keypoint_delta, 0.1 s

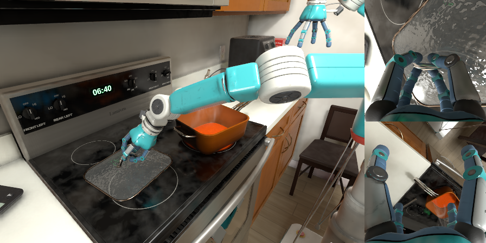R 474 102 845, 0 100 0, -72 0 -70, 126, tips 0 -73 123, 72 0 123, 0 72 123, -72 0 123. L -177 392 542, -60 79 8, 37 19 91, 18, tips 0 15 124, 15 0 124, 0 -17 125, -14 0 124. Camera 442, -1 45 89, 100 2 0

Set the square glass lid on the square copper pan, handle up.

R500500500 L500500501494497485506503515t500496495i491500493m500511492r508500494
